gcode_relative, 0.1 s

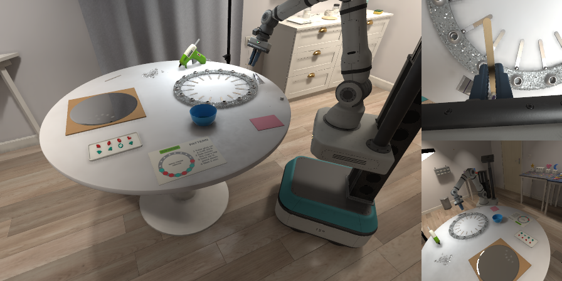R 547 -119 110, 24 33 -91, 95 -27 16, 9. Base. Camera 260 1097 557, 32 -72 -62, -92 -39 -2

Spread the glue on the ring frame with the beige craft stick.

G91 G1 X-6.2 Y-13.0 Z-3.9 A-4.3 B0.0 C7.6 S6.5
